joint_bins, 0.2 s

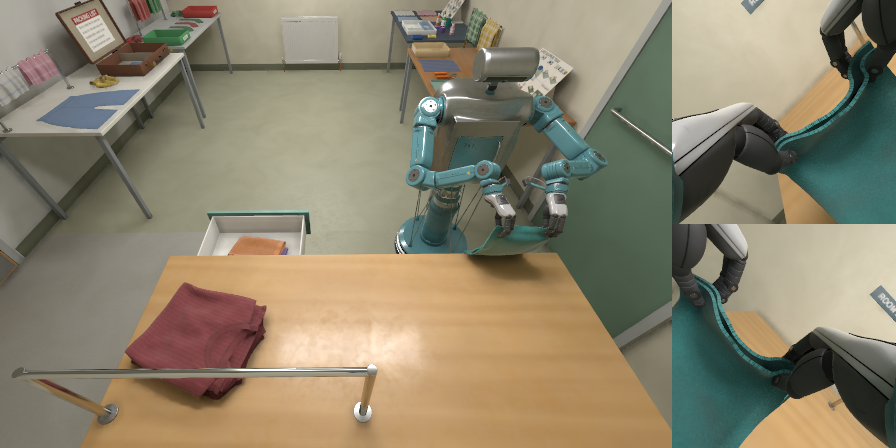R joints 58 12 -39 99 10 -80 35, 635 -65 1006, 35 6 -93, 92 15 36, 1, tips 15 40 123, 20 56 124, 4 55 123. L joints 76 29 -65 101 25 -72 57, 635 93 1006, 35 -5 -93, -92 14 -36, 0, tips 17 -40 123, 22 -56 125, 4 -54 124. Torso joints 279. Base. Camera 1349 -632 1793, -70 -1 -72, 0 100 -1

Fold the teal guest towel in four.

136 132 118 113 135 139 135 0 128 128 128 128 128 128 128 128 128 128 124 127 113 129 137 124 0 128 128 128 128 128 128 128 128 128 128 128 128 128
